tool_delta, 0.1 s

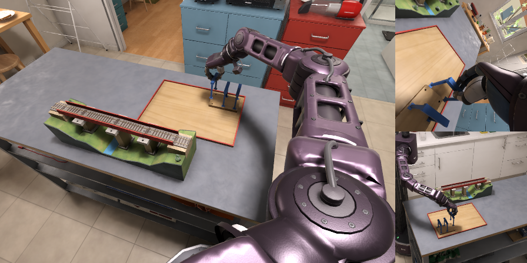R 64 464 616, 7 97 22, -95 0 31, 7, tips 13 28 104, 20 48 105, 6 47 105, -9 34 48, -18 34 43. Base. Head -37 53. Camera 599, 0 80 60, 100 0 0

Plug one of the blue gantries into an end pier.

R515529455500500500493t501513496i499494498m499493496r500500500l500500500 B500500500
